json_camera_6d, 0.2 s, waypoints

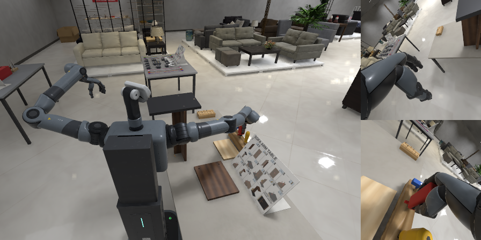R 501 74 1516, 2 80 60, -8 -59 80, 35, tips 11 20 123, 26 70 125, 6 73 126, -14 63 121. L -569 -182 1271, 1 84 55, -54 46 -70, 73, tips 17 -2 124, 28 -91 125, 6 -91 125, -17 -91 121. Base. Camera 1799, -1 -83 -56
{"right": {"position": [0.501, 0.074, 1.516], "rotation": [-0.997, 0.059, -0.052, -0.077, -0.593, 0.802], "gripper": 0.035, "thumb": [0.011, 0.020, 0.123], "index": [0.026, 0.070, 0.125], "middle": [0.006, 0.073, 0.126], "ring": [-0.014, 0.063, 0.121]}, "left": {"position": [-0.569, -0.182, 1.271], "rotation": [0.840, 0.289, -0.458, -0.542, 0.463, -0.701], "gripper": 0.073, "thumb": [0.017, -0.002, 0.124], "index": [0.028, -0.091, 0.125], "middle": [0.006, -0.091, 0.125], "ring": [-0.017, -0.091, 0.121]}, "base": [0.000, 0.000, 0.000]}

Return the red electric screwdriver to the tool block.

{"right": {"position": [0.501, 0.075, 1.515], "rotation": [-0.997, 0.062, -0.047, -0.075, -0.591, 0.803], "gripper": 0.021, "thumb": [0.016, 0.045, 0.116], "index": [0.024, 0.054, 0.120], "middle": [0.006, 0.063, 0.123], "ring": [-0.014, 0.063, 0.121]}, "left": {"position": [-0.570, -0.182, 1.269], "rotation": [0.840, 0.289, -0.458, -0.542, 0.464, -0.701], "gripper": 0.071, "thumb": [0.017, -0.002, 0.124], "index": [0.028, -0.091, 0.125], "middle": [0.006, -0.091, 0.125], "ring": [-0.016, -0.091, 0.121]}, "base": [0.000, 0.000, 0.000]}
